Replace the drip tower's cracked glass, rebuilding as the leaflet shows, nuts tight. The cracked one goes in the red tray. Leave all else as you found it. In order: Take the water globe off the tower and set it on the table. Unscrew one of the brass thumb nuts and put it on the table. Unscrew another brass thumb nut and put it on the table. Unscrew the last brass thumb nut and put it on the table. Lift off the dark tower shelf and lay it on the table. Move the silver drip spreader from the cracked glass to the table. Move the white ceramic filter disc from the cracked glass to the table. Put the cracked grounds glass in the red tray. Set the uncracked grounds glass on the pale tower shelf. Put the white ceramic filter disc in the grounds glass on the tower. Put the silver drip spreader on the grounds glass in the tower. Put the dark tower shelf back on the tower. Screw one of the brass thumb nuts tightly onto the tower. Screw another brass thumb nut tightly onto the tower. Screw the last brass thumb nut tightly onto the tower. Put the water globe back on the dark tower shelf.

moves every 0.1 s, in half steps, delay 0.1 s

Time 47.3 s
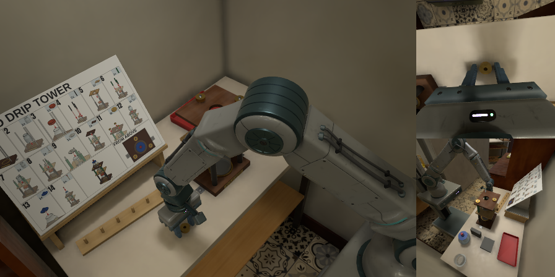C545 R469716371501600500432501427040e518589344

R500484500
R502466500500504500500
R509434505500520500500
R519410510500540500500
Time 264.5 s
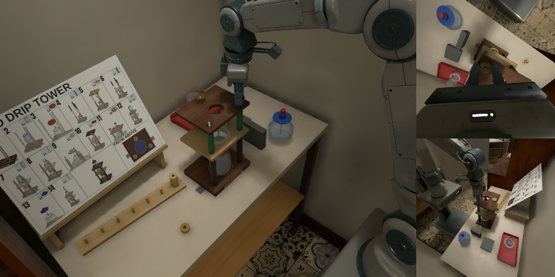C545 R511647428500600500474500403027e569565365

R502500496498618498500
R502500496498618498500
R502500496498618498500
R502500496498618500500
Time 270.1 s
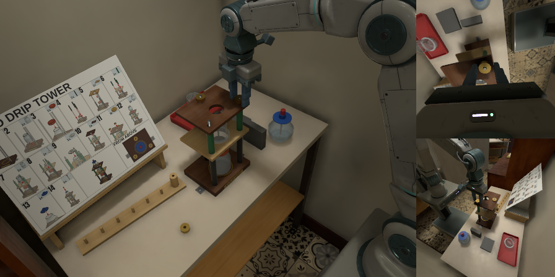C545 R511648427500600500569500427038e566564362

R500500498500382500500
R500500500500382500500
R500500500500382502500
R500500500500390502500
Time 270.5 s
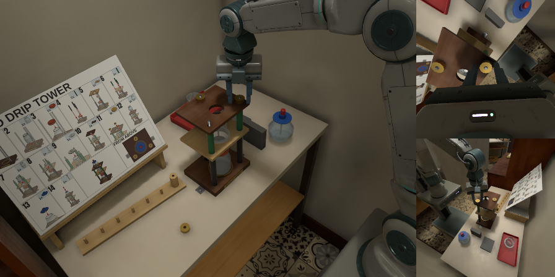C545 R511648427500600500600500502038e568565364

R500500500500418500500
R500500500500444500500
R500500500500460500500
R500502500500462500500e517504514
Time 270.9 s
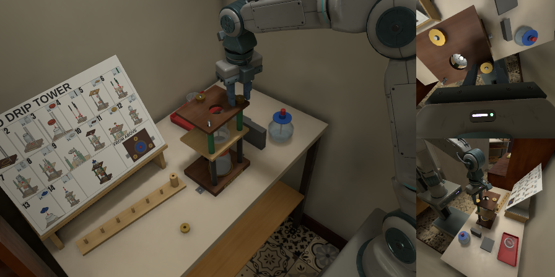C545 R511648427500600500585500553038e571565366

R500502500500462500500e540512539
R502500500500464500500e558520555
R502496502500478500500e545518543
hold
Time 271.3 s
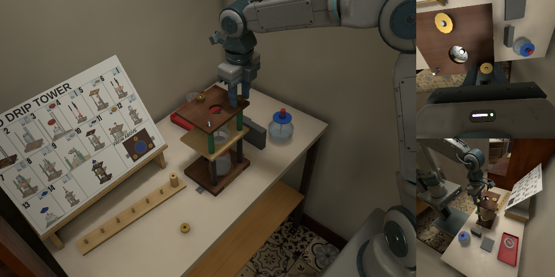C545 R511648427500600500569500573038e577567373

R496500498500498500500
R500502498
hold
R500500500500500500463
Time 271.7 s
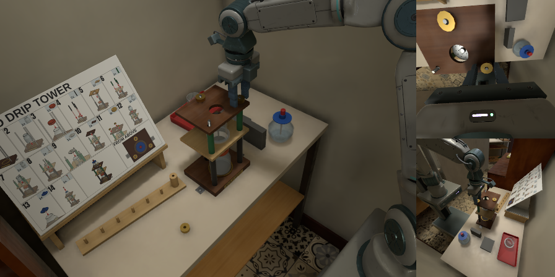C545 R511648427500600500567500574038e580568375

hold
hold
hold
R498498498500506502500
R498498498500542502500
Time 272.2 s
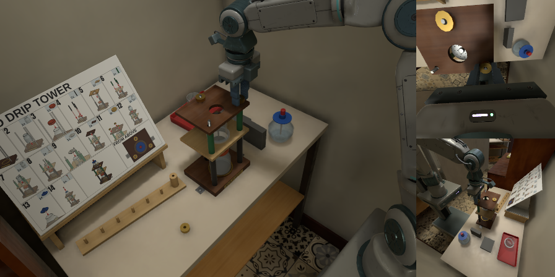C545 R511648428500600500567500574026e580568375

R498498498500586500500
R498498498500610500500
R498498498500618500500
R498498498500618500500
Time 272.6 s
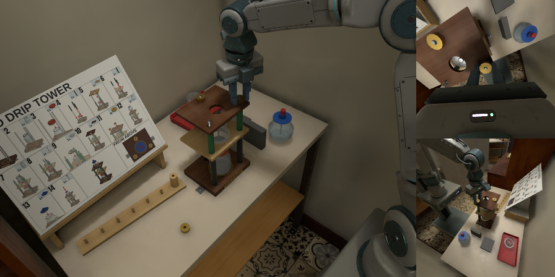C545 R511648428500600500594500534026e577567373

R498498500502618500500
R500498498502618500500
R500498498500618500500
R500498498500618500500
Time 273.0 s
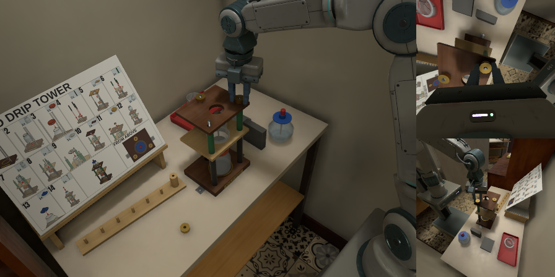C545 R511648428500600500588500453026e573566369

R502498498500618500500
R502498498500618500500
R502498496500618500500
R502498496500618498500
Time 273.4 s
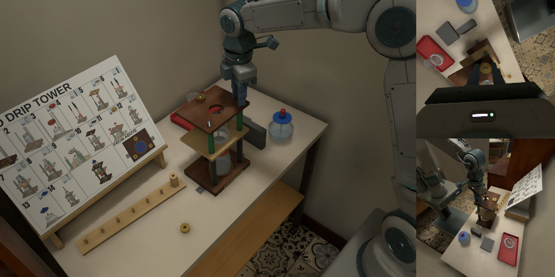C545 R511648428500600500525500403026e570565366

R502498496500618498500
R503498494500618498500
R503498494500618498500
R503498494498618498500
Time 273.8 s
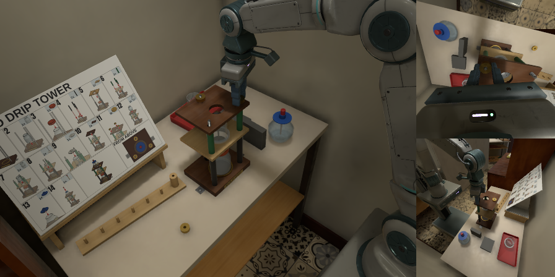C545 R511648428500600500446500416026e567565364

R503498494498618498500
R503498494498616498500
R503498492498616498500
R501498492498618498500
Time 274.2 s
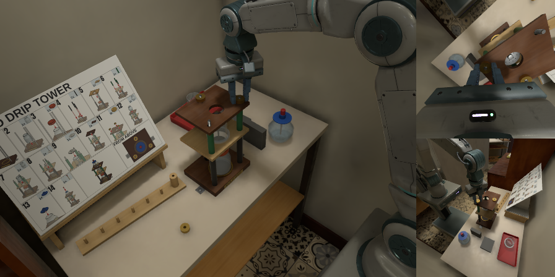C545 R511648428500600501401500483026e564564361

R501498492498618500500
R501498494498618500500
R499498494498618500500
R499498494498618500500
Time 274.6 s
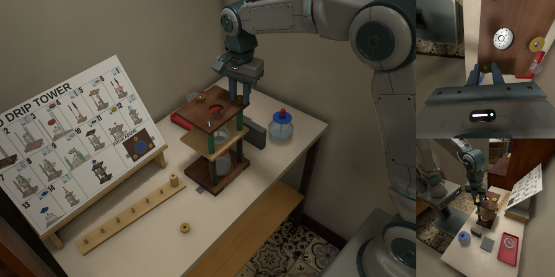C545 R511648428500600501421499561026e562564359

R499498494496618500500
R498498496496618500500
R498498496498616500500e491502495
R496498496498616500500
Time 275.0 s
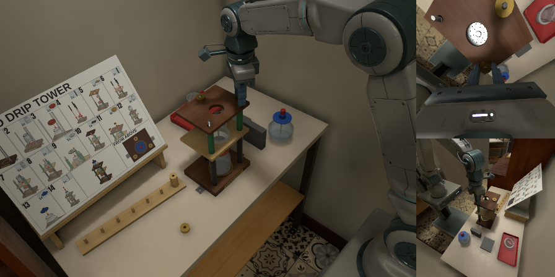C545 R512648428500600501492499600026e559564357

R496498498498614502500
R496498498498590502500
R498498498498560502500
R498498498498542502500
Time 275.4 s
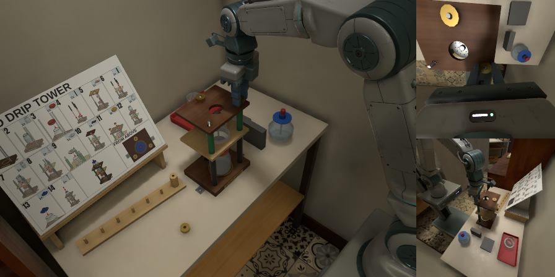C545 R512648428500600501563499578026e557565355

R498500500498538502500e483504492
R498502500498538502500e456512477
R498502500498538502500e432520464
R498500500498526502500e441520469
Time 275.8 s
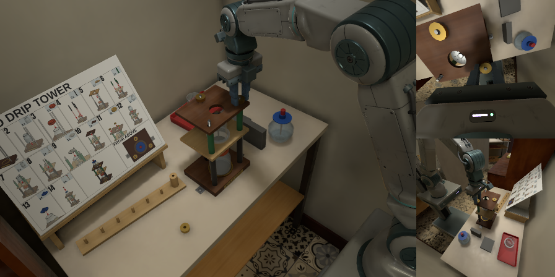C545 R511648428500600500582500557026e552566353

R498500500500512502500
hold
hold
R498500500500498502511
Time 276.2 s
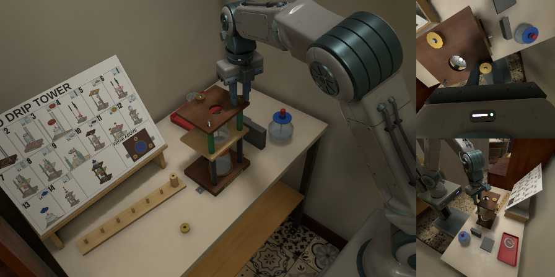C545 R511648428500600500589500546026e545568348

hold
R502500500500500500500
R502500500
R500500500500486500500
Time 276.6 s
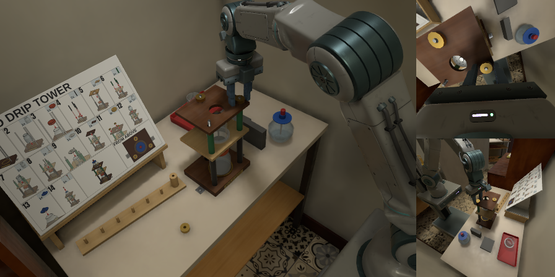C545 R511648428500600500589500546037e545568349

R500500500500444502500
R500500500500406502500
R502500500502386502500
R500500500502382502500
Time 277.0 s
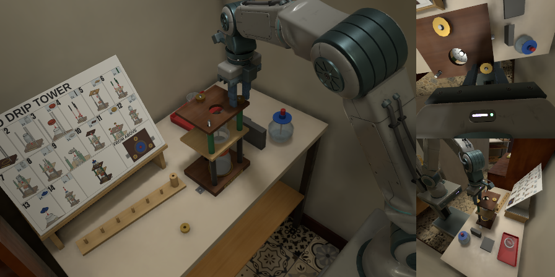C545 R511648427500600500568501574037e547567350

R500500500502382500500
R500498502500382500500
R500498500500382500500
R500500500500382502500
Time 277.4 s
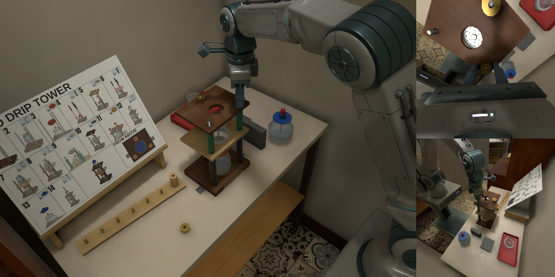C545 R511648428500600500492500600037e551566352

R500500500500382502500
R500500500500382502500
R500500500502382500500
R500500500502384500500
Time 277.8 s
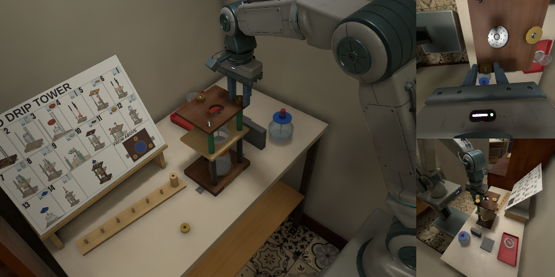C545 R511648428500600499421500561037e555565355

R500500500500384500500
R500500500500382500500
R500500500500382502500
R500498500500382502500
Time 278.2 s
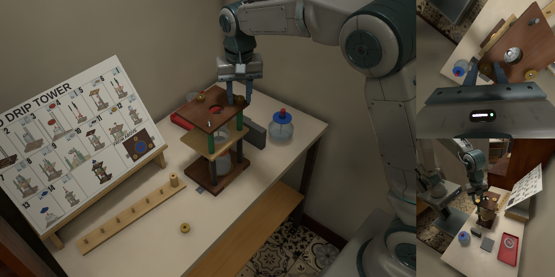C545 R511648428501600500401501483037e558565357

R500498500500382500500
R500500500500382500500
R500500500500382500500
R500500500500382500500
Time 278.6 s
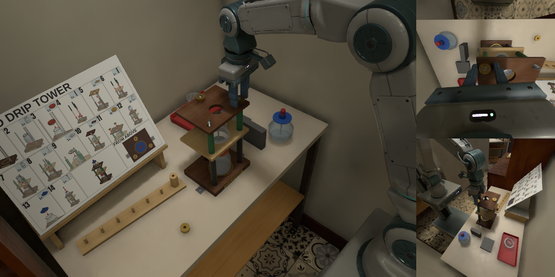C545 R511648428500600500446500416037e561564359

R500500500500382500500
R500500500500382502500
R500500500500382502500
R500500500500382500500
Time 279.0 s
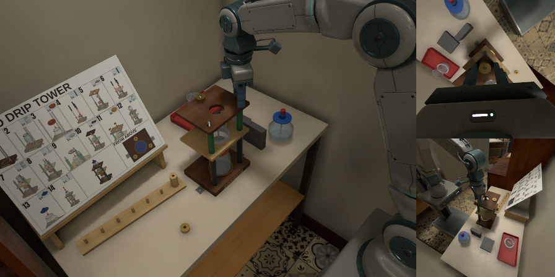C545 R511648428500600500526500403037e564565361

R500500500502384500500
R500500500500384500500
R500500500500382502500
R498500500500382502500
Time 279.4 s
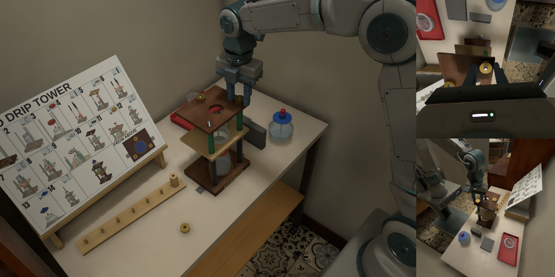C545 R511648428500600500588500453037e567565363

R500500500500382500500
R500500500500392500500
R500500500500420500500
R500500500500446500500
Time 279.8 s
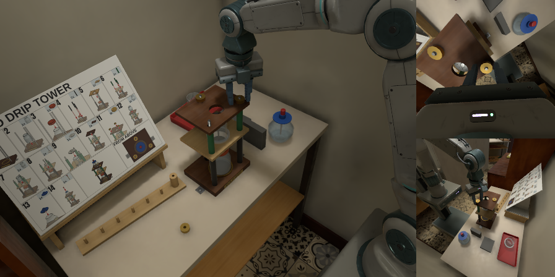C545 R511648428500600500595500532037e570565366

R500500498500460500500
R500502500500462500500e518504516
R500502500500462500500e542512541
R502500502500466500500e556522557
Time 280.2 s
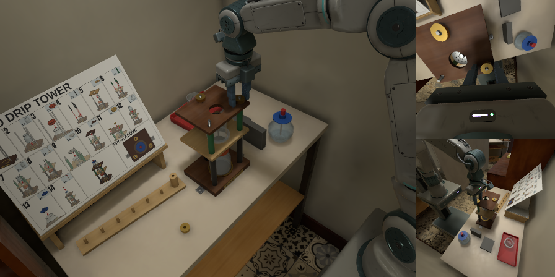C545 R511648427500600500579500562037e572566368

R502498502500478500500
Re518508516
hold
hold
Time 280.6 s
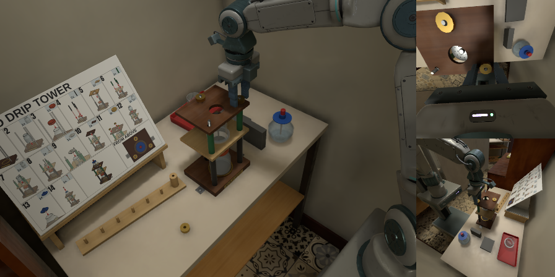C545 R511648428500600500567500574037e579568375

R500500500500500500463
hold
hold
hold
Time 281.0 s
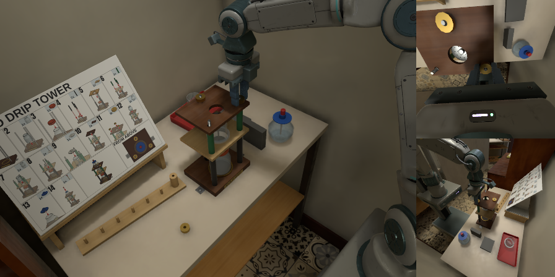C545 R511648428500600500567500574027e579569376

R498500498500508502500
R498500498500546502500
R498500498500588502500
R498498498500610500500
R498498498500616500500
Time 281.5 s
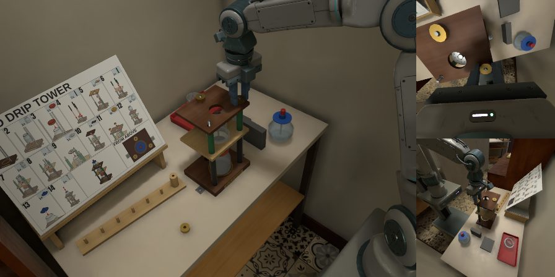C545 R511648428500600500586500551027e578568374

R498498498500616500500
R498498498500616500500
R498498498500616500500
R498498498500618500500
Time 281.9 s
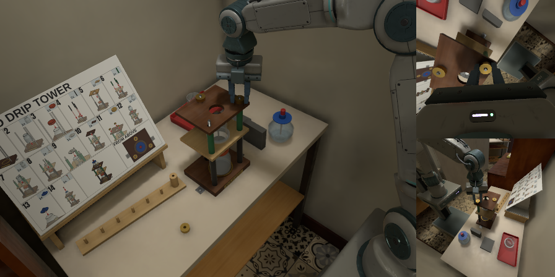C545 R511648428500600500596500473027e574566370

R498498498500618500500
R498498498500616500500
R498498498500616500500
R498498498500616500500
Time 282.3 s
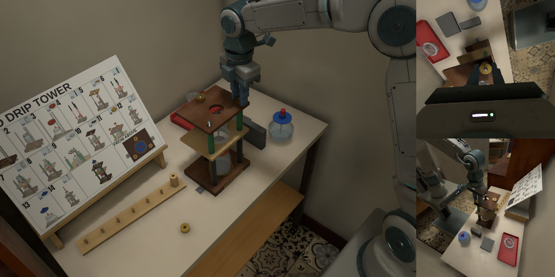C545 R511648428500600500546500411027e571565367

R498498498500616500500
R500498498500616500500
R500498498500616498500
R500498498500616498500
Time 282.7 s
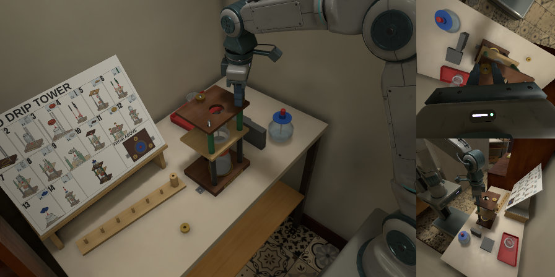C545 R511648428500600500467500406027e568565364

R500498498500616498500
R500496498500616500500
R500496498500616500500
R500496498500616498500
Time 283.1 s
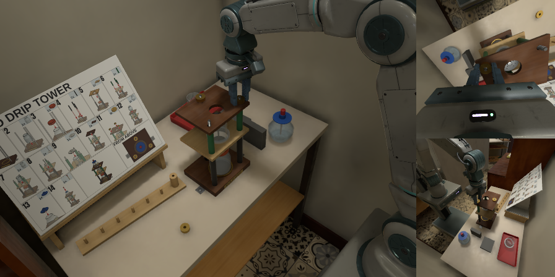C545 R511648428500600500409500459027e565564362

R500496498498616498500
R500496498498616500500
R502496498500616498500
R502496498500614498500
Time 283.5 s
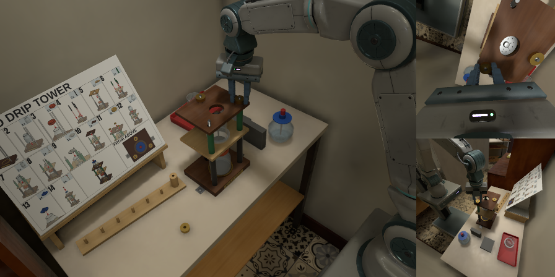C545 R511648428500600500408500539027e562564360

R502496498498608498500
R502496498498598498500
R502496498498588498500
R502496498498578498500
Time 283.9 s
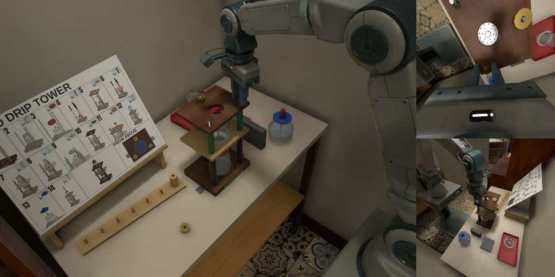C545 R511648428500600500459500591027e560564358

R502496498498566500500
R502496498498554500500
R502496498500532500500
R502496498500514498500
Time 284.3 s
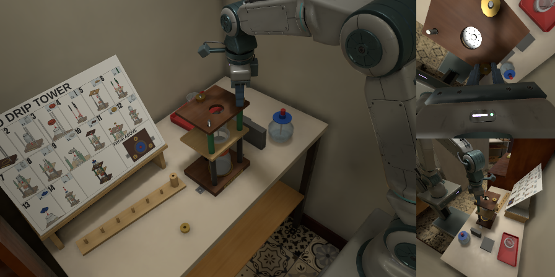C545 R511648428499600500505500600026e558565357

hold
hold
R502498498498518500500
R502498498498530500500
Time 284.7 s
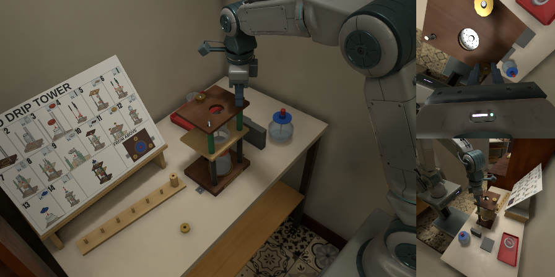C545 R511648428500600500510500599025e558565356

R502498498498526500500
hold
hold
R502498498498502500513
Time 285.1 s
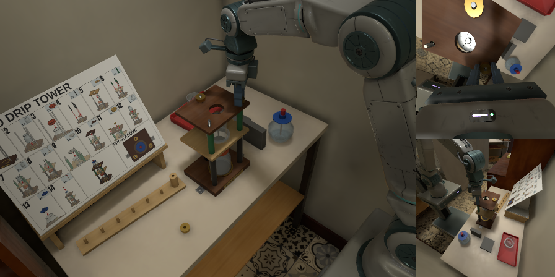C545 R511648428500600500524500597025e557565356

hold
hold
R500500500
hold
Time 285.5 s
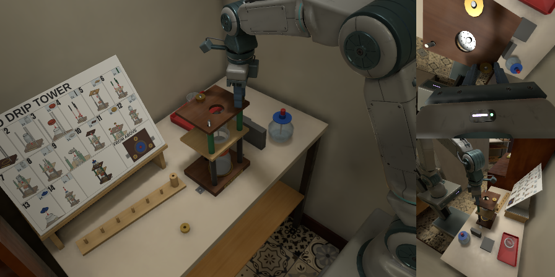C545 R511648428500600500524500597038e557565356

hold
R500486500
R498470498500498500500
R490452485502488500500
R478446467500476500500
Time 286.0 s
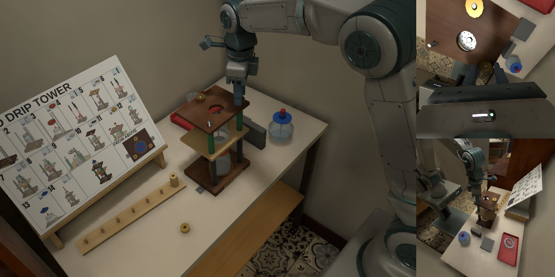C545 R511645428500600499524501597038e558564356

R456456441500454500500
R440474423500438500500
R430486410500426500500
R430492406500424500503
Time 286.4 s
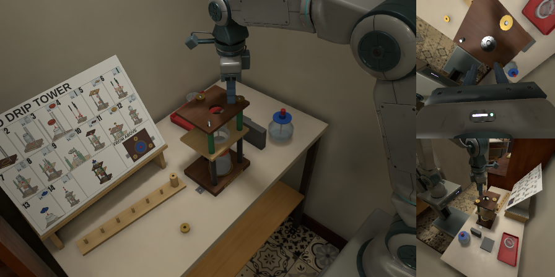C545 R503637417500600500495500600038e560562350

R432508408500418500500
R435528412500412500500
R442556423500410500500
R449576434498412500500e479510508
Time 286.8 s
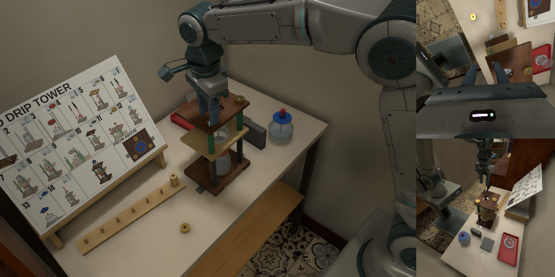C545 R491637400500600500448500586041e558561346

R459592449498416502500
R468602460500422502500
R474608465500426502500
R474610465500426500500
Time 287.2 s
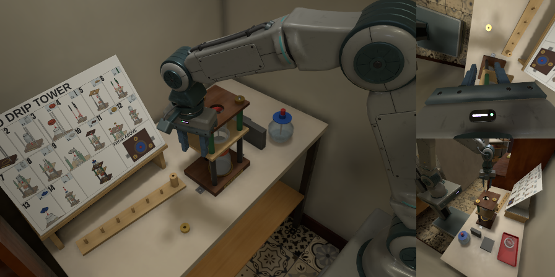C545 R481656387500600500406500534041e553564348

R474610467500426500500
R474608467500428500500
R474606467500428502500
R475608469500428502500
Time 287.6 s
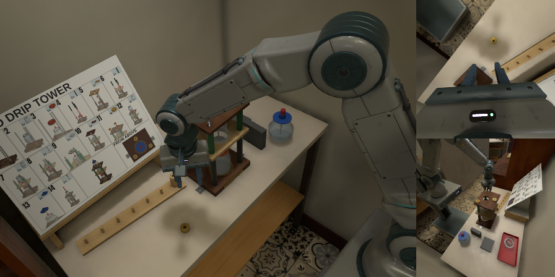C545 R475679379501600500402501482041e544570353

R477604469500430502500
R477596471500436500500
R482570478500452500500
R490546485500468500500
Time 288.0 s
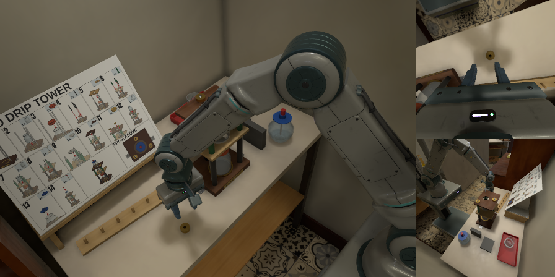C545 R470700373500600500422501438041e533580359

R495520493500484502500
hold
hold
hold
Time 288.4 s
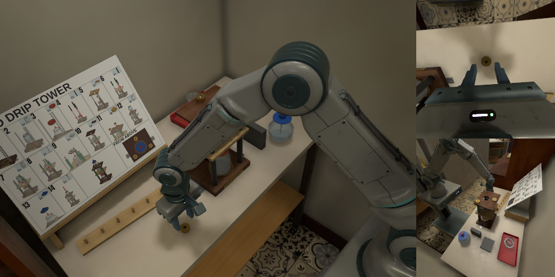C545 R469706371500600500432500427041e530584360

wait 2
R500510498500502500500
R500522498500504500500
R500532498500504500500
R500534500500504500500
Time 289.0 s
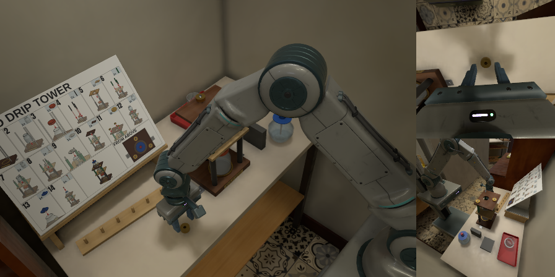C545 R469709371500600500431500428041e529585360

R500530500
R500524500
hold
hold
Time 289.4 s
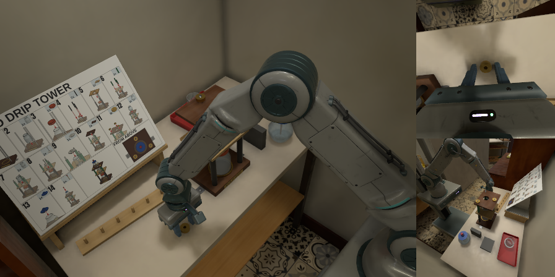C545 R469715371500600500430500429041e526588361

R500500500
hold
R500500500500500500460
hold
hold
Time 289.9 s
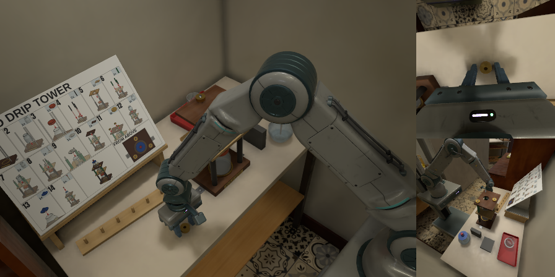C545 R469715371500600500430500429027e525588361

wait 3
R500486500
R502468500500498500500e518484504
R504440504500486500500
R507418511500470500500
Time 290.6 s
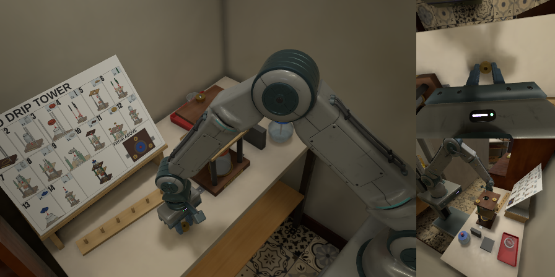C545 R469712371500600500430500429027e527587361

R510406517500442500500
R517408524500416500500
R519414530500402498500
R519416532500398498500
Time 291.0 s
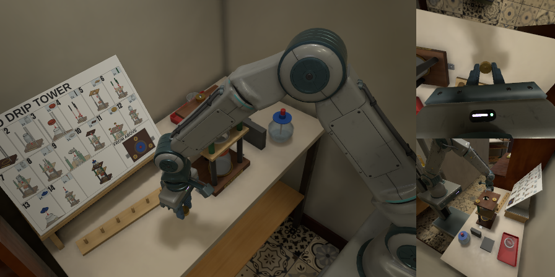C545 R471695374500600500461500408027e538578363

R519416530500398500500
R519418530500398500500
R519418530500398500500
R517418530500398498500
